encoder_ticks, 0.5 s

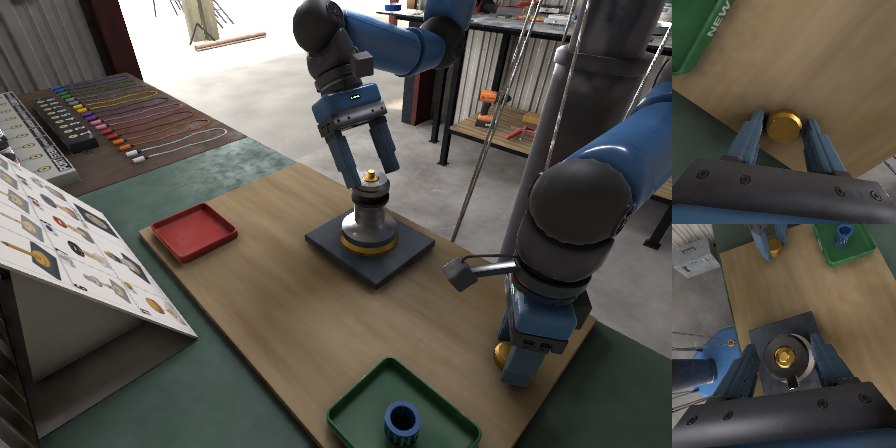R joints 0 9 100 36 -102 108, 505 -88 156, 7 57 -82, 99 -13 0, 64. L joints -3 18 73 0 -90 125, 543 190 27, 0 0 -100, -85 -53 0, 50. Torso joints 806. Base. Camera 886 257 441, -53 -60 -60, -73 68 -3
2048,2156,3186,2454,890,3272,64,2012,2249,2875,2050,1021,3472,50,806,0,0,2048

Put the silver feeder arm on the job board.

2048,2158,3198,2456,880,3279,39,2012,2247,2897,2050,1001,3472,52,806,0,0,2048
